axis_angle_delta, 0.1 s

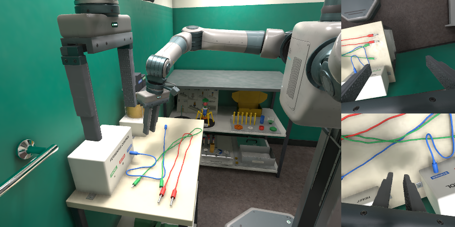R 620 71 91, 19 3 -98, 44 89 11, 25. L 538 444 334, 0 0 -100, 0 100 0, 128. Camera 350 751 490, 23 -88 -41, -97 -24 -3

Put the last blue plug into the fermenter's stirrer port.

right position: -0.3 -4.0 0.1; rotation: -0.24 -0.08 -0.97 11.9
left position: 0.0 0.0 0.1
